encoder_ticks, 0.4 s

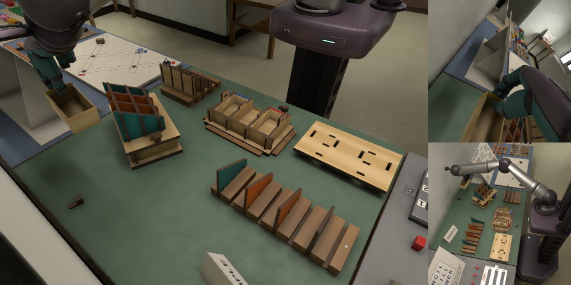R joints 20 69 41 40 96 -92 -74, 714 -226 1001, -2 -17 -98, -11 -98 17, 4, tips 15 38 125, 23 57 125, 6 57 125, -10 43 56, -22 42 51. Torso joints 712. Base. Camera 864 296 1277, -55 -47 -69, -64 77 -2
2273,2833,2516,2506,3136,1006,1207,4,15,38,125,23,57,125,6,57,125,-10,43,56,-22,42,51,712,0,0,2048

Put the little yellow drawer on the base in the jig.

2274,2832,2516,2508,3136,1006,1208,0,16,52,120,23,50,123,5,52,123,-10,43,56,-22,42,51,712,-67,56,2050
